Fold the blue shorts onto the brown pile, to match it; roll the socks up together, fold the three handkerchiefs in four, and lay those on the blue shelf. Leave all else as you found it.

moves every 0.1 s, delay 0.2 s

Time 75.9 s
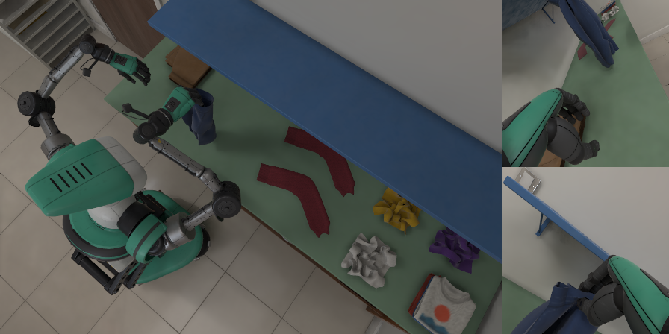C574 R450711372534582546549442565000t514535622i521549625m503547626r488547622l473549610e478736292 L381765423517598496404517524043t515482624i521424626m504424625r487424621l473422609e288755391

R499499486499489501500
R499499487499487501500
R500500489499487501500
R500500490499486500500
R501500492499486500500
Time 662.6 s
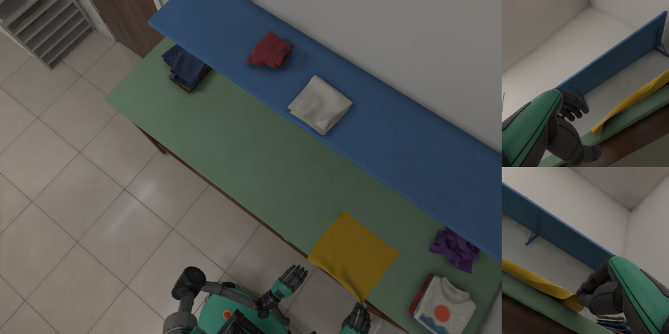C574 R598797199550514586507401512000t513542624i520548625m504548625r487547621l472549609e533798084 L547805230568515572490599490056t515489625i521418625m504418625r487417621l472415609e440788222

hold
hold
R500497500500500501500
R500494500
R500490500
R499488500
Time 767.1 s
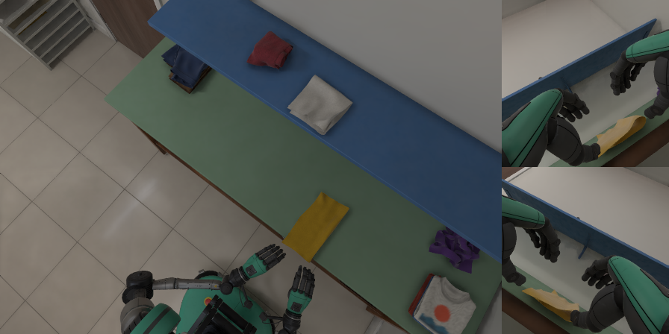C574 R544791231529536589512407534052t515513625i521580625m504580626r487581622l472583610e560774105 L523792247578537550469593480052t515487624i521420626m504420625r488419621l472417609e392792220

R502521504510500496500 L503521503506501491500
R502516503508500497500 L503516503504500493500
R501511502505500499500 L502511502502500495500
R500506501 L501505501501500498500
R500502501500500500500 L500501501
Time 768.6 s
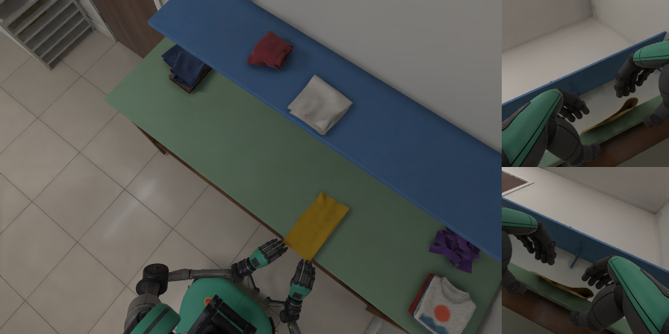C574 R549804239531514594505401513052t515513625i521580625m504580626r487581622l472583610e554784117 L529804254584514552488599492052t515487624i521420626m504420625r488419621l472417609e405794226

R506499508 L506499508
R505499505500500499500 L504499505
hold
R500500501
hold
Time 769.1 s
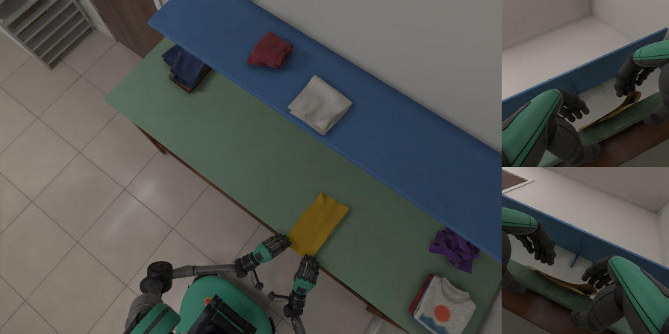C574 R553804243531514594504401513052t515513625i521580625m504580626r487581622l472583610e555785121 L532804259584514552488599492052t515487624i521420626m504420625r488419621l472417609e409794228

hold
hold
L500500500
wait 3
R499499499t500506500i500495500m500494500r500495500l500496500 L499498500501500500500t500495500i500505500m500505500r500505500l500504500
R499498499 L499497500
R499496499t500506500i500495500m500494500r500495500 L499495499t500495500i500505500m500505500r500505500l500504500
R499495499500499501500t500505500i500495500m500494500r500494500l500497500 L500495499t500496500i500506500m500505500r500505500l500504500
R499494499t500504500m500494500r500494500l500496500 L500495499t500496500i500506500m500505500r500505500l500504500
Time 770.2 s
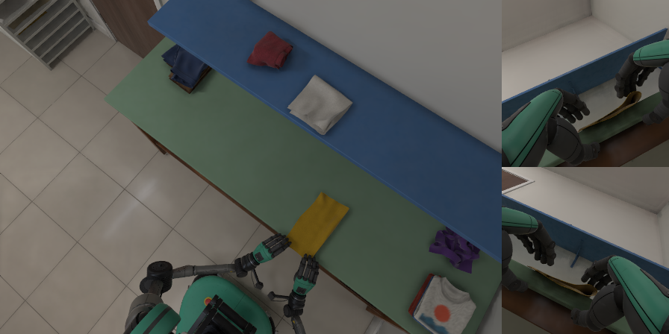C574 R553804243531514594504401513044t515517625i521577625m504575626r487578622l472580610e555785121 L532803259584514553488599493045t515484624i521424626m504424625r488423621l472421609e409794228

R500494499t500504500i500495500m500494500r500494500 L500494499t500496500i500506500m500505500r500505500l500504500
R500494500t500504500i500496500m500494500r500494500l500496500 L499494500t500496500i500506500m500505500r500505500l500505500
R500494500t500505500i500496500m500494500r500494500l500496500 L499494500t500496500i500506500m500505500r500504500l500505500
R500495500t500505500i500496500m500494500r500494500l500496500 L500495500t500496500i500506500m500505500r500504500l500505500
R500496500t500505500i500496500m500494500r500494500l500495500 L501495500t500496500i500506500m500505500r500504500l500505500
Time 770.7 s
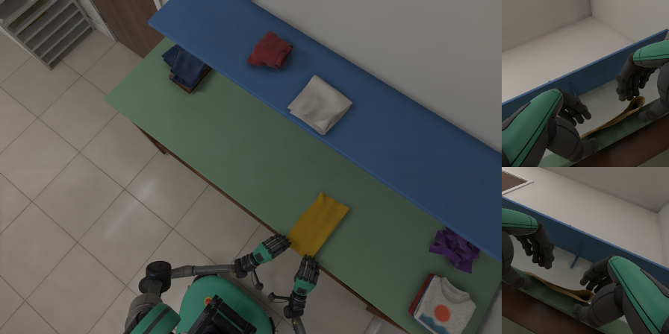C574 R552801243530514594505401513030t515524625i521570625m504567626r487569622l472575610e556784120 L532801259584514553488599493031t515478624i521432626m504431625r488431621l472427609e408794228

R501497501t500505500i500496500m500494500r500494500l500495500 L501496501t500496500i500506500m500505500r500504500l500505500
R501497501t500505499i500495500m500494499r500494500l500494500 Lt500496500i500507500m500505500r500504500l500506500
R501497501t500505499i500495500m500494499r500494499l500494500 L500498501t500495500i500507499m500505500r500504500l500506500
R501498501t500504500i500495500m500494500r500494499l501494500 L501498501t500495500i500507499m500505500r500504500l500506500
R501499501i500495500m500495500r500494500l501494500 Lt500495500i500506500m500505500r500504500l501506500
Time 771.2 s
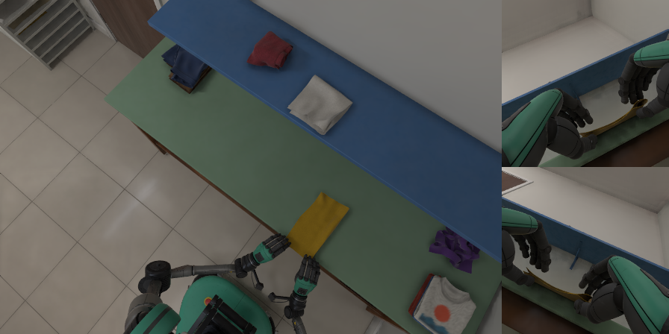C574 R553799243530514594505401513014t515531624i521564625m504557626r487559622l472567610e556783120 L532799259584514553488599493017t515472624i521442626m504439625r488437621l472435609e408793228

Rt500503500i500495500m500495500r500495500l500494500 L501500501t500495500i500504500m500505500r500505500l501506500
Rt500504500i500495500m500495500r500495500l500494500 Lt500495500i500505499m500505500r500505500l500506500
Rt500505500i500495500r500495500l500494500 Lt500495500m500505500r500505500l500506500
Rt499505500i500494500l500494500 Lt500495500m500505500r500505500l500506500
Rt499507499i500494499l500494499 Lt500493500m500505500r500505500
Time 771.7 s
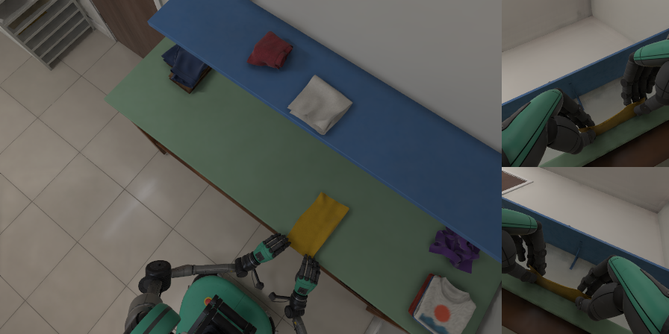C574 R553799243530514594505401513002t516536624i521556626m504549626r487551622l472558610e556783120 L533799259584514553488599493001t515465625i521450625m504447625r488444622l472445610e408793229

Rt499509499i500492498l500495499 Lt500493500r500505500
Rt500511497i499494498m500496498 Lt500492499r500505500
Rt501518494i499491497m501494497 Lt500489496i499506497m501503498
Rt501524491i498488495m501492496 Lt501483493i498510496m501505497
Lt502478491i498513495m501507497
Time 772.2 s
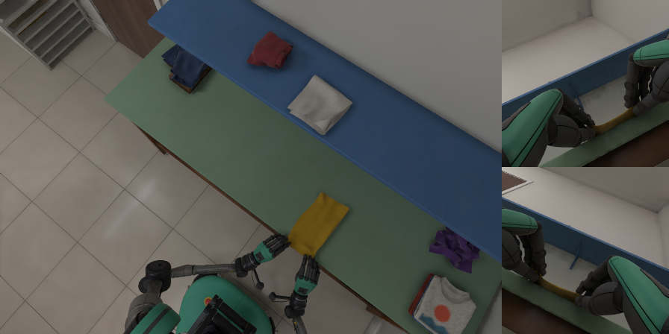C574 R553799243530514594505401513000t516536626i522551626m504549627r487547622l472549609e556783120 L533799259584514553488599493000t515462626i522449626m503452626r488452622l472451610e408793229

Rr501497499
hold
Rr501498499
hold
hold
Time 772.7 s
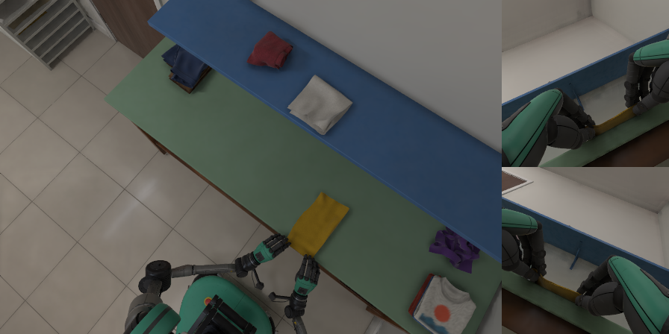C574 R553799243530514594505401513000t515537626i520551626m503549627r488546621l472549609e556783120 L533799259584514553488599493000t515462625i523450626m504453626r488453622l472451610e408793229

R500499500 L500499500
R500497501 L500497500
R500495501499500500500 L500495500
R499490501 L500492500
R499489500499500500500 L501489500499500501500
R500489501499501500500 L501488500
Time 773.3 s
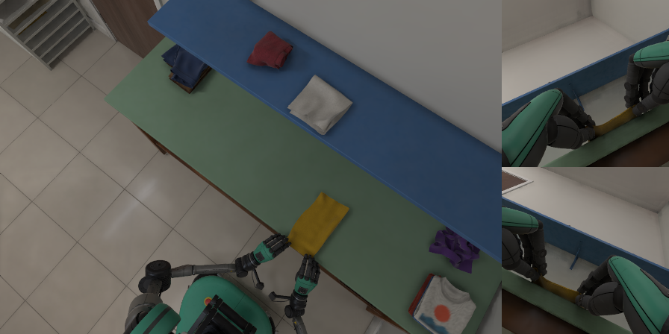C574 R553798244530515594505401514000t516538626i520552626m503550627r488546621l472549609e557783120 L533798259584514553488599493000t515462625i523450626m504453626r488453622l472451610e408793229

R500489501499501500500t501521492 L501489500499500501500e497501496
R500489501499500500500 L500490500
R500491500499500500500 L500491499
R500493500499500500500 L501493500499500500500
R500495500 L501495500
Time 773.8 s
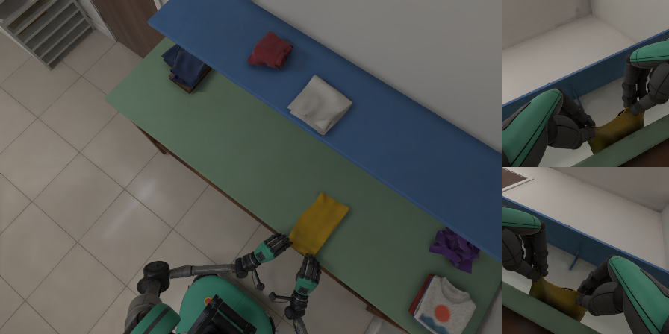C574 R553793244530517594505401516000t516538625i520552626m503550627r488545621l472549609e558781118 L533792259584516552487599492000t515462625i523450626m504453626r488453622l472451610e406793228

hold
hold
hold
hold
hold
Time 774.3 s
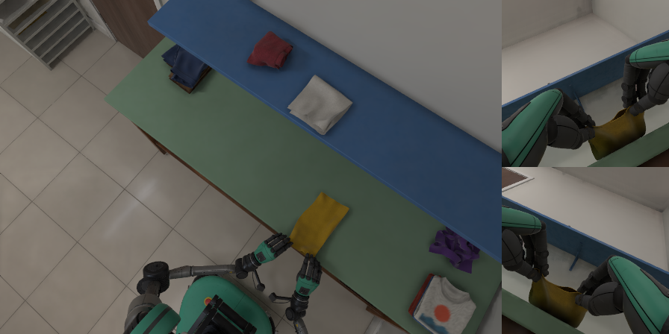C574 R553790244530517594505402517000t517539625i520553626m503550627r488545621l472549609e558781118 L534790259584516552486599491000t515462625i523450626m504453626r488453622l472451610e406793228

L500499500500500501500
hold
hold
hold
hold
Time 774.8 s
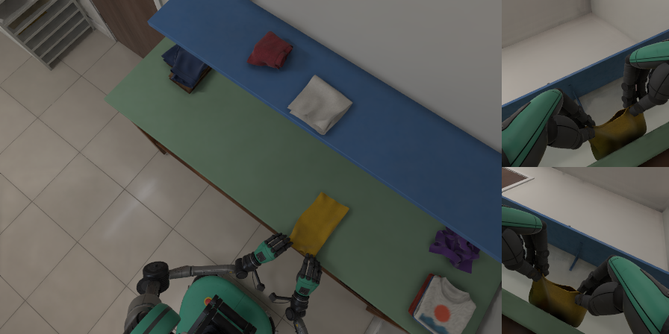C574 R553790244530517594505402517000t517539625i520552626m503549627r488545621l472549609e558781118 L534790259584517552486599491000t515462625i523450626m504453626r488453622l472451610e406793228

hold
hold
hold
hold
hold
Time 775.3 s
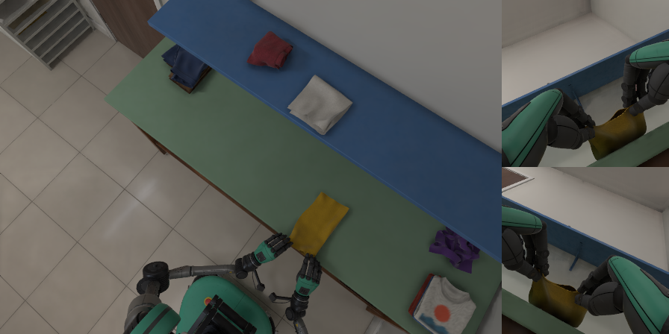C574 R553790244530517594505402517000t518538625i520553626m503549627r488545621l472549609e558781118 L534790259584517552486599491000t515462625i523450626m504453626r488453622l472451610e406793228

hold
hold
hold
hold
hold
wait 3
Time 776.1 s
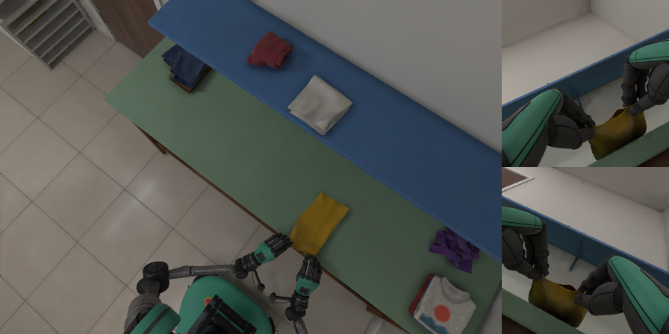C574 R553790244530517594505402517000t518539625i520553626m504549627r488545621l472549609e558781118 L534790259584517552486599491000t515462625i523450626m504453626r488453622l472451610e406793228

hold
hold
hold
hold
hold
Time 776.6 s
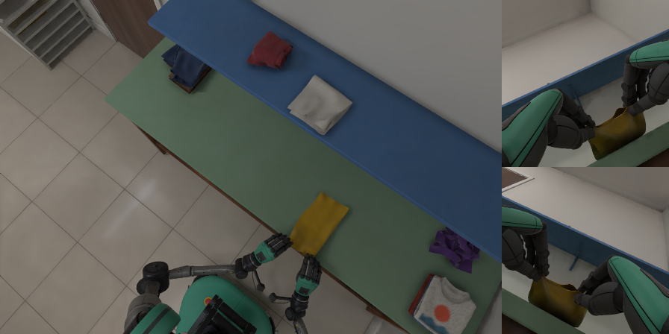C574 R553791244530517594505402517000t518539625i520553626m504548627r488545621l472549609e558781118 L534790259584517552486599491000t515462625i523450626m504453626r488453622l472451610e406793228

hold
hold
hold
hold
hold
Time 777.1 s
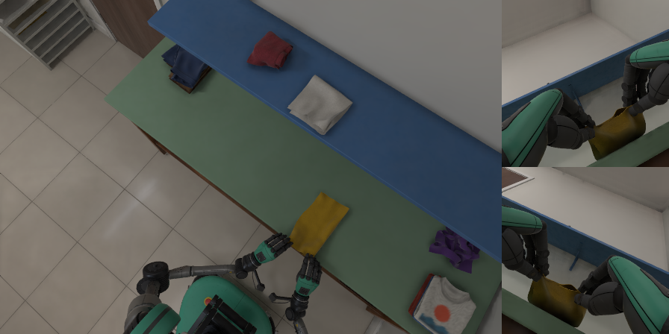C574 R553790244530517594505402517000t519539625i520553626m504548627r488545621l472549609e558781118 L534790259584517552486599491000t515462625i523450626m504453626r488453622l472451610e406793228

hold
hold
hold
hold
hold
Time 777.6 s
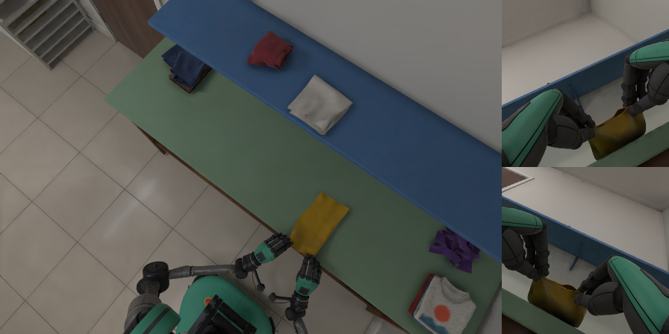C574 R553791244530518594505402517000t519539625i520553626m504548627r488545621l472549609e558781118 L534790259584517552486599491000t515462625i523450626m504453626r488453622l472451610e406793228

hold
hold
hold
hold
hold
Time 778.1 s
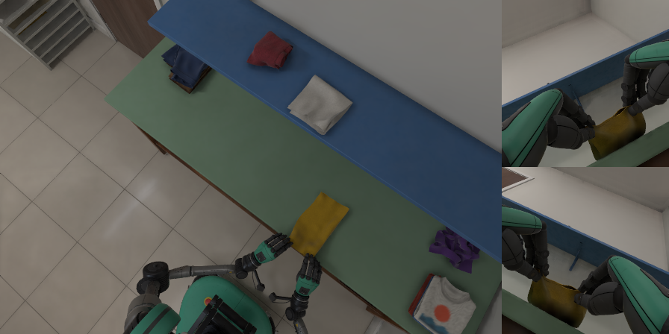C574 R553790244530517594505402517000t519539625i520553626m504548627r488545621l472549609e558781118 L534790259584517552486599491000t515462625i523450626m504453626r488453622l472451610e406793228

hold
hold
hold
R501493501499500500500 L501493502499500501500
R503485504497500501500 L503485504498500503500
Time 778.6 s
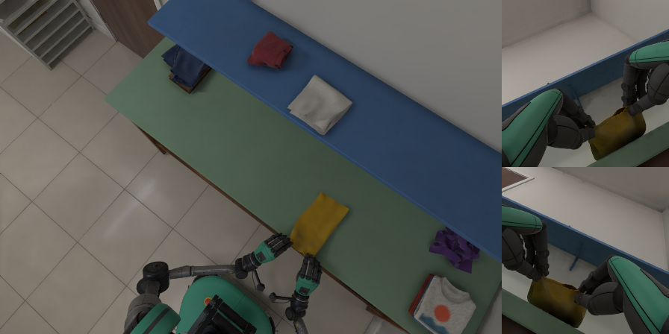C574 R553790245530517594505402517000t519539625i520553626m504548626r488545621l472549609e558781118 L534790259584517552486599491000t515462625i523450626m504453626r488453622l472451610e406793228

R505476507496500502500 L506476507498500504500
R506471509494500502500 L507471508497500506500
R507467510493500502500 L508467509497500506500
R507467510493500502500 L507467509497500506500
R506467510494500502500 L507466510497500506500e513504497
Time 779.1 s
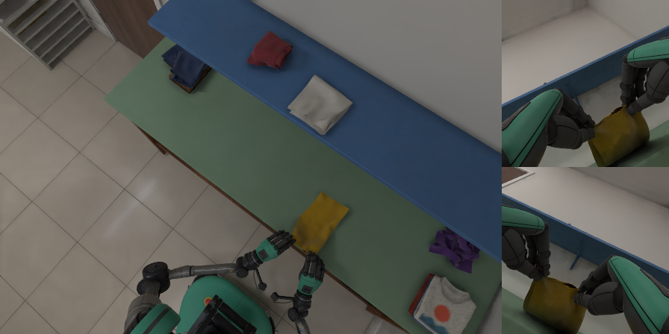C574 R555782247530523592507403522000t519540625i520553626m504548626r488545621l472549609e560778117 L536782262582524552480597487000t515462625i523450626m504453626r488453622l472451610e406794227

R507467510494500502500e511488507 L507466510496500506500e511494515
R507467511494500502500e513485510 L508466510497500506500e509484534
R508467512494500502500 L509468511497500506500e508476541
R508468513493500502500 L509470513496500506500e510473541
R509467514493500502500 L509469514496500506500e511471538
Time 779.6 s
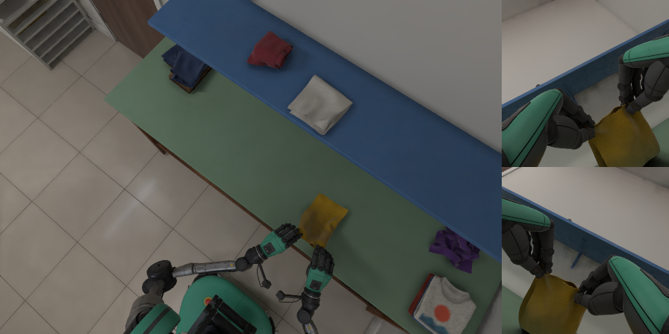C574 R558766252529535589511406533000t519540625i520553626m504548626r488545621l472549609e565773119 L540765267579536550469593481000t515462625i523450626m504453626r488453622l472451610e412793231

R509469513493500502500 L509469513496500506500e512471534
R508468512494500502500 L508468513496500506500e513470531
R506468510494500502500 L506468511496500506500e512471527
R505468508493500502500 L505468508496500506500e511471523
R502467505494500501500 L502467505497500505500e510473519
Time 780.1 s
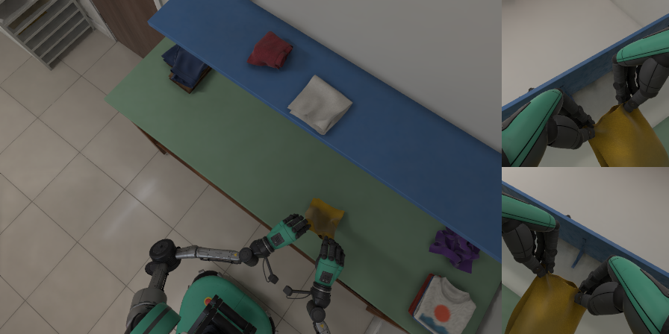C574 R563750259527546584514411544000t519540625i520553626m504548626r488545621l472549609e573762127 L545750274575547547460588475000t515462625i523450626m504453626r488453622l472451610e418778249

R499466502496500501500 L500466502498500504500e508475516
R497467500496500501500 L498467500498500503500e507478514
R497466499497500501500 L497466499498500502500e507478513
R496466498497499501500 L496466499498500502500
R495466498498499501500 L495465498499501502500
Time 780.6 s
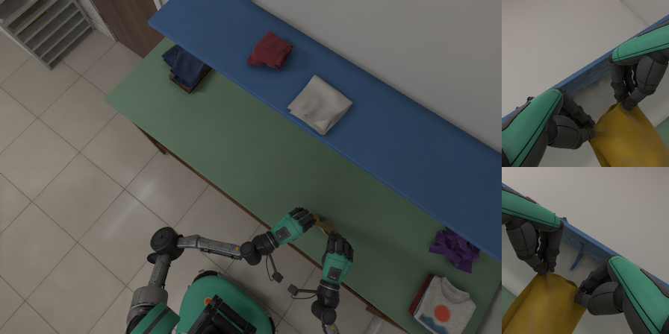C574 R563733261526554580516416552000t519540625i520553626m504548626r488545621l472549609e577749133 L546733276571555544453583471000t515462625i523450626m504453626r488453622l472451610e423765259

R495464498498500501500 L495465497499501503500
R494465497497500501500 L495466497
R494465497497499501500e502477507 L495465497498500502500
R494466497497499501500e501477507 L495466497498500502500
R495466496e500479507 L495466497499500502500
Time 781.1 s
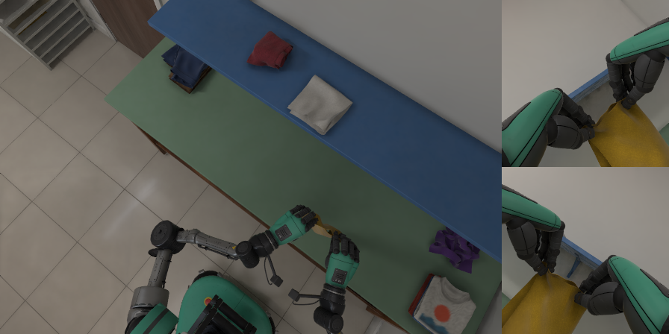C574 R561716260524559577518419556000t519540625i520553626m504548626r488545621l472549609e579740137 L543716275569559542449581470000t515461625i523450626m504453626r488453622l472451610e427754264

R495466496498500500500 L495466497499501502500
R495467496 L495466496
R495466497 L495466496
R495466496 L495467497
R495466496500500500500 L495466496e507476502
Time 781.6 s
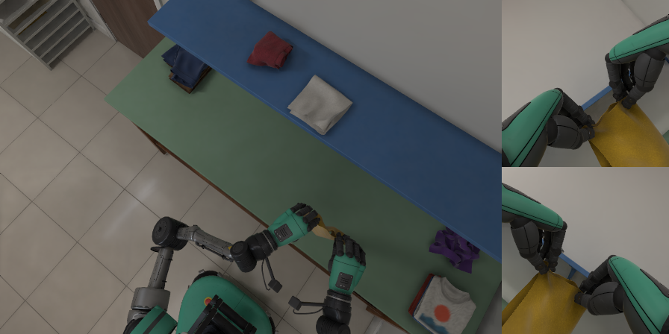C574 R558699258523562575518421559000t519540625i520553626m504548626r488545621l472549609e579729141 L541699273567563540446578468000t515462625i523450626m504453626r488453622l472451610e432743266

R494466496 L495466496500500501500
R495467496499500500500e496480507 L494466496
R495466495e495478506 L494466496
R494466494 L494467495
R494467494500499501500 L494467495
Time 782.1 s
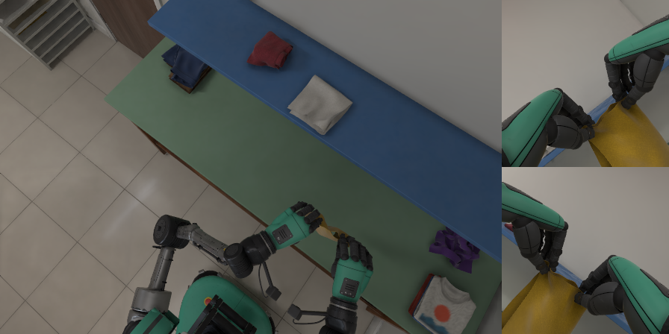C574 R555682257523563575518422560000t519540625i520553626m504548626r488545621l472549609e577720146 L538682271566564540445577468000t515462625i523450626m504453626r488453622l472451610e436731266

R495467495 L495467495499500500500
R495467495499500500500 L495467495
R494467495 L495467495500500501500
R494469494 L494469495
R495474495500500500500 L495473495
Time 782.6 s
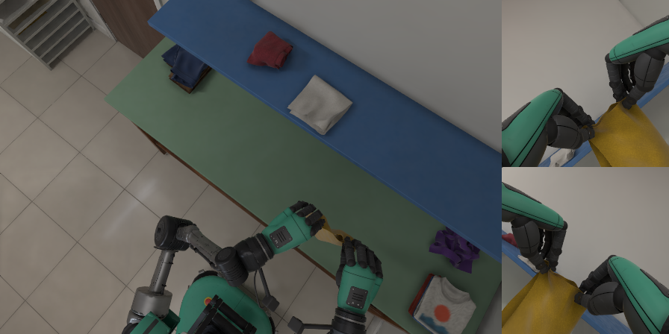C574 R552664254522564574518423561000t519540625i520553626m504548626r488545621l472549609e573708151 L535664268566564539445577468000t515462625i523450626m504453626r488453622l472451610e441717264

R497480496e494486501 L496480496
R498486498 L498486498
R499493499500500500500 L499493499
hold
hold
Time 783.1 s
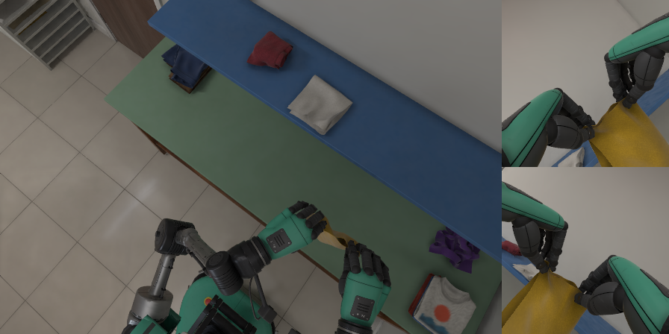C574 R550653252521564574518423562000t519540625i520553626m504548626r488545621l472549609e570703152 L533653266566565539444576468000t515462625i523450626m504453626r488453622l472451610e443711262

hold
hold
hold
R499495499e499500504 L499496499e500497499
R498488497e496498508 L498488498e503493496
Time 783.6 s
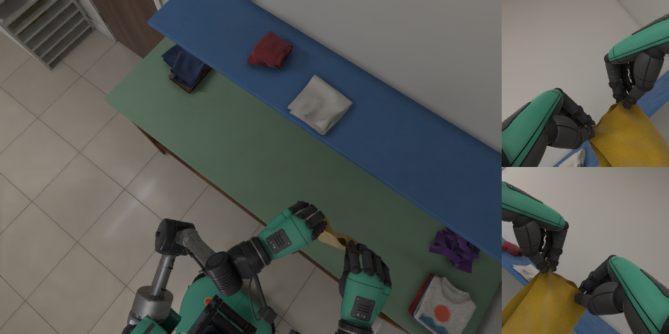C574 R550653252521564574518423562000t519540625i520553626m504548626r488545621l472549609e570702153 L533653266566564539444576468000t515462625i523450626m504453626r488453622l472451610e443710262

R497480496e494493510 L497480496e506487493
R498476497e492488509 L498476497500500500500e506483491
R498469498501500500500e490481508 L498469497e504476489
R499473499e491481505 L499473499e502478491
R500477500e493483503 L500477500e502481492
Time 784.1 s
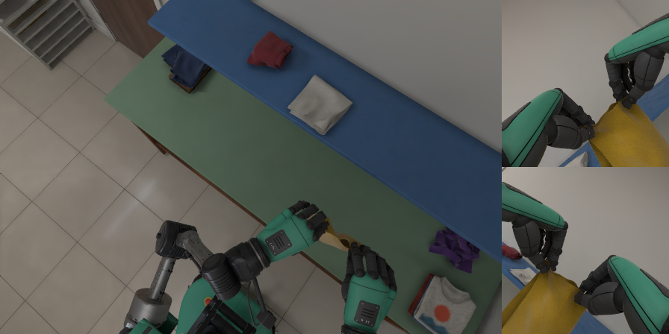C574 R549645251521564574517423562000t519540625i520553626m504548626r488545621l472549609e568699156 L532645265566564539444577468000t515462625i523450626m504453626r488453622l472451610e445705259

R501480501e494484502 L501480501e501482493
R501479501e494483501 L501480501e500481493
R500479501e493482501 L500479501e500480493
R499477500e493481502 L500477500e500480493
R500478500e493482503 L500477500e501479493
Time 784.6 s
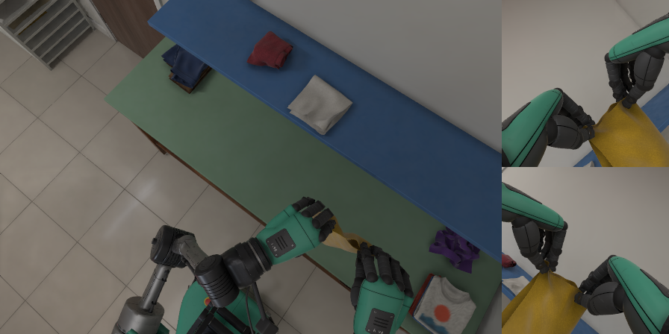C574 R549633251521564574517423561000t519540625i520553626m504548626r488545621l472549609e564690158 L532633265566564539444576468000t515462625i523450626m504453626r488453622l472451610e446694255

R501481501e494485503 L501481501e501482494
R502482502e493485503 L502482502e501483494
R502484502e494486503 L502483502e502485494
R501487501e495489503 L501487502e503488495
R500494501499500500500e495497505 Le503497497
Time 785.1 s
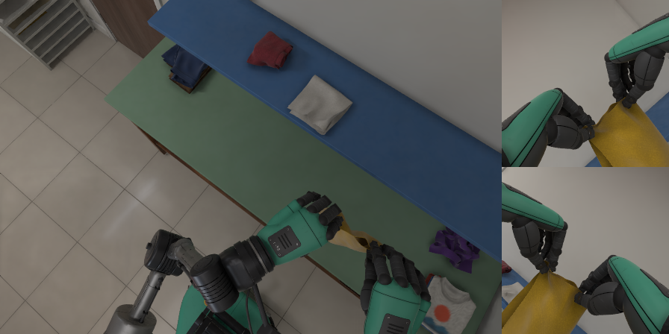C574 R549622251521564574517423561000t519540625i520553626m504548626r488545621l472549609e560681159 L532622265566565539444576468000t515462625i523450626m504453626r488453622l472451610e446684251

Re496502506 L500500501
R501501502e498502503 L501500501499500500500e502500499
L501500502
hold
hold
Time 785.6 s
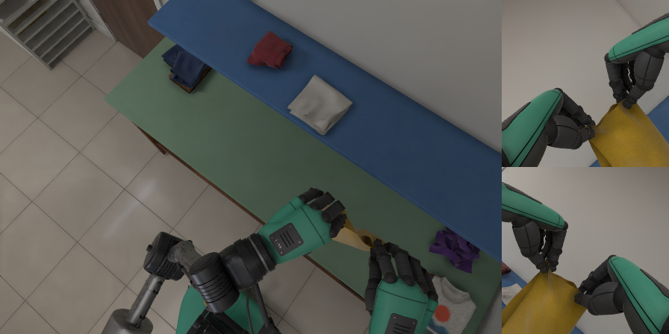C574 R550620252521565573518424562000t519540625i520553626m504548626r488545621l472549609e558679161 L533620266566565538444576468000t515462625i523450626m504453626r488453622l472451610e448682250

hold
R499498499 B504500500
B509500500
B516500499
B521500499
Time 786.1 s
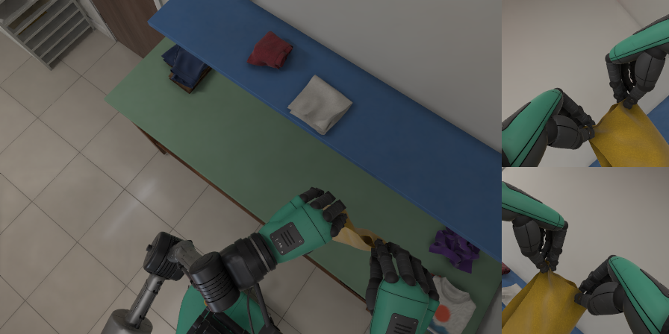C574 R550619251521564574518423562000t519540625i520553626m504548626r488545621l472549609e558679162 L533619266566565538444576468000t515462625i523450626m504453626r488453622l472451610e448681250

B526500499
B530500499
B534500499
B537500499
B538500499
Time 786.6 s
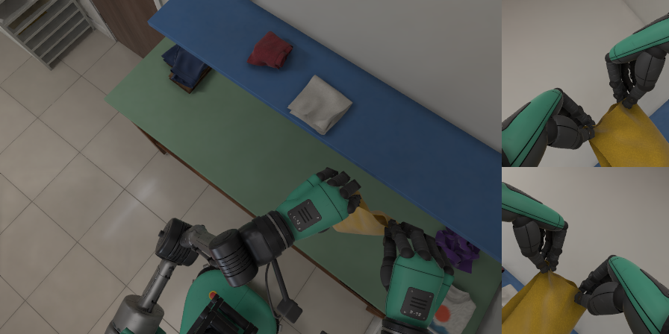C574 R558619262521564574518423562000t519540625i520553626m504548626r488545621l472549609e568679173 L542619276566565538444576468000t515462625i523450626m504453626r488453622l472451610e457681262

B539500499
B539499499
B538499498
B535500498
B532500499
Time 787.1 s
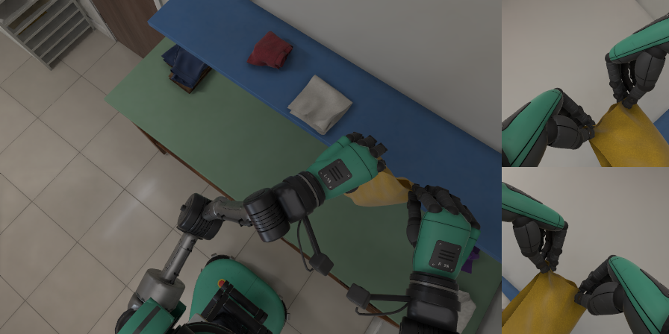C574 R570619276521564573518424562000t519540625i520553626m504548626r488545621l472549609e577679185 L553619291566565538444576468000t515462625i523450626m504453626r488453622l472451610e468681274

B528500500
B523500499
B518500499
B512500500
hold
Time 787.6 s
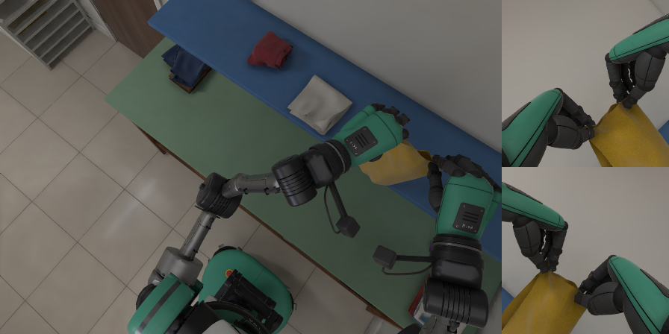C574 R580619288522565573518424562000t519540625i520553626m504548626r488545621l472549609e587679197 L564619303566565537443576468000t515462625i523450626m504453626r488453622l472451610e478681286

hold
hold
hold
hold
hold
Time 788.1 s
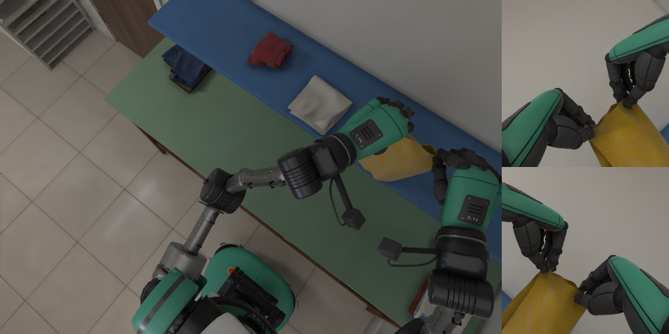C574 R582619290522564573518423562000t519540625i520553626m504548626r488545621l472549609e589679199 L565619304566565538444576468000t515462625i523450626m504453626r488453622l472451610e480681289

hold
hold
hold
hold
hold
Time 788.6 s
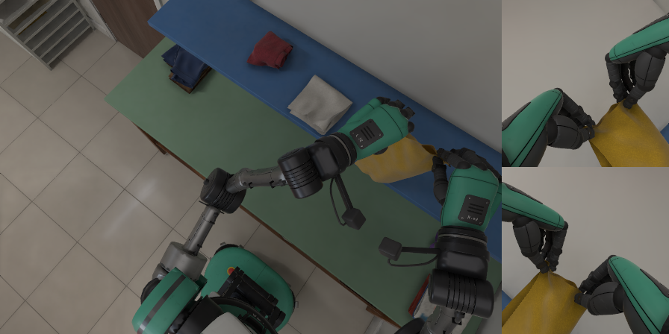C574 R582619290522564573518424562000t519540625i520553626m504548626r488545621l472549609e589679199 L565619305566565538444576468000t515462625i523450626m504453626r488453622l472451610e480681289

hold
hold
hold
hold
hold
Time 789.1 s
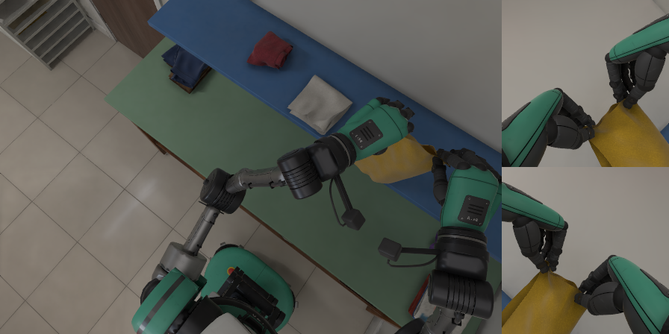C574 R582619290522564573518424562000t519540625i520553626m504548626r488545621l472549609e589679199 L565619305566565538444576468000t515462625i523450626m504453626r488453622l472451610e480681289

hold
hold
hold
hold
hold
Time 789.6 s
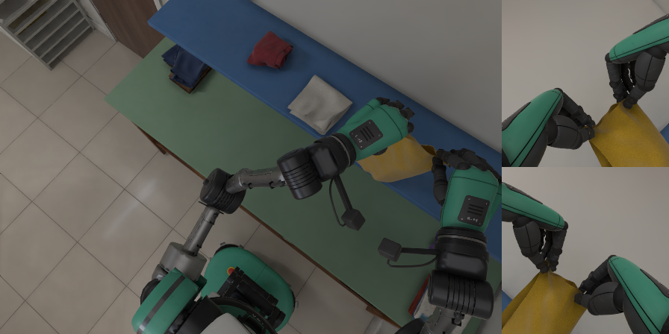C574 R582619290522564573518424562000t519540625i520553626m504548626r488545621l472549609e589679199 L565619304566565538444576468000t515462625i523450626m504453626r488453622l472451610e480681289

hold
hold
hold
hold
R499504500 L499504499
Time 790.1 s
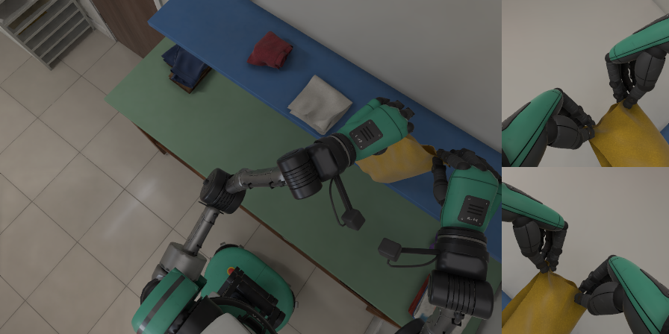C574 R582619290522564573518423562000t519540625i520553626m504548626r488545621l472549609e589679199 L565619304566565538444576468000t515462625i523450626m504453626r488453622l472451610e480681289

R499509500 L498509499
R499515500 L496515499
R499518499500499500500 L495518499
R498518499 L496519499
R498516499 L496516499500499500500
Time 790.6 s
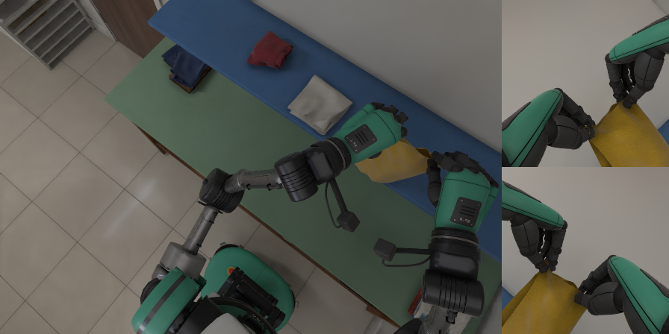C574 R581623290522564573518423562000t519540625i520553626m504548626r488545621l472549609e590681199 L564623304566565538444576468000t515462625i523450626m504453626r488453622l472451610e479684290

R499512500 L497512498
R499508500 L498508498500500500500
R499504499 L499505499
hold
hold
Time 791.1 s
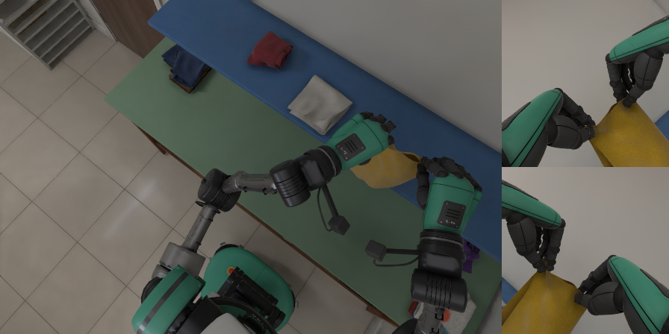C574 R581630290521564574518423562000t519540625i520553626m504548626r488545621l472549609e592688197 L563630304566564538444577468000t515462625i523450626m504453626r488453622l472451610e476692292

hold
B501500500
B507500501
B515500502
R502501503 B522500503
